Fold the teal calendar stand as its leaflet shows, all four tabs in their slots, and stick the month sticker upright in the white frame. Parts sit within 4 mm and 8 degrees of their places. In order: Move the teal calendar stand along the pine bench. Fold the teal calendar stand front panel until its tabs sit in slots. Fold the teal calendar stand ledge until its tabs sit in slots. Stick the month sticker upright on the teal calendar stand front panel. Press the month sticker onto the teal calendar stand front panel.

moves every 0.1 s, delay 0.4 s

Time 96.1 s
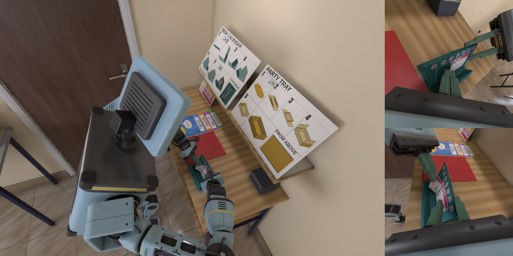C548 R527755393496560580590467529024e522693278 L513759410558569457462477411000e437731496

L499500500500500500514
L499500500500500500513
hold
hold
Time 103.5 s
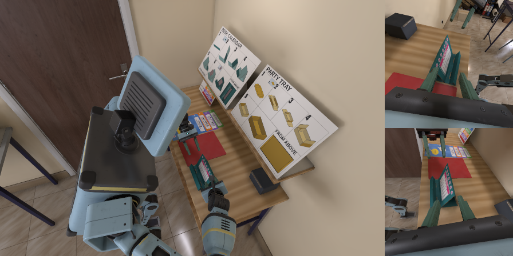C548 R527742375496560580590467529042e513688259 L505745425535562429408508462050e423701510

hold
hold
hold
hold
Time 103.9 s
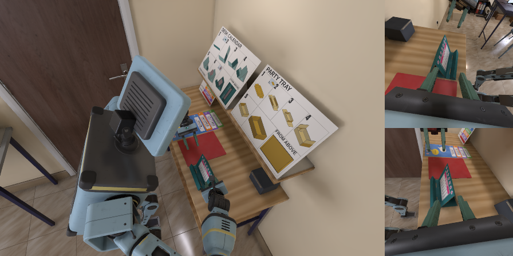C548 R527742375495560580590467529042e513689259 L504743428532561428406509466050e422700510

hold
hold
hold
hold
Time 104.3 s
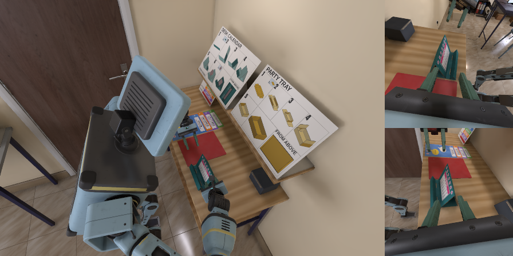C548 R527742375496560580590467529042e513688259 L504743428532561428406509466050e423700510

hold
hold
hold
hold
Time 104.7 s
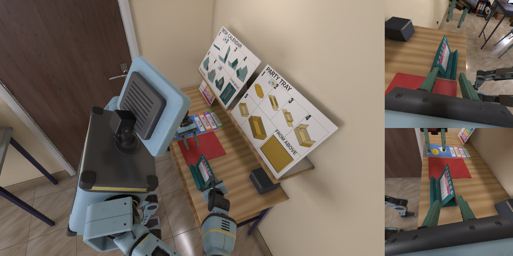C548 R527742375496560580590467529042e513688259 L504743428532561428406509466050e423701510

done
